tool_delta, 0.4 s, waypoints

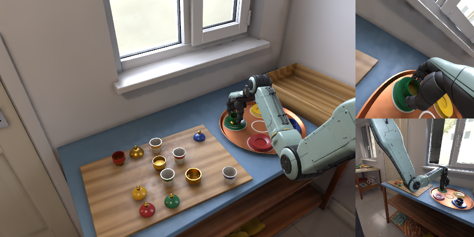R 237 735 981, 0 100 0, -26 0 97, 50, tips 21 21 149, 31 90 151, 8 90 150, -13 51 67. Base. Camera 1543, -3 60 80, 100 4 0

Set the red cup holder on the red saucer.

R539492461500500497520t499491500i500511500m500510500r500498510 B500500500
